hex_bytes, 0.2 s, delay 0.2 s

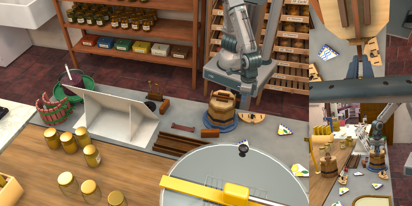R 359 950 1021, -1 100 0, 35 0 94, 8. Base. Camera 1127, -5 68 73, 100 8 0

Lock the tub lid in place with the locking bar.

86F7FA803800800800FF6800800800
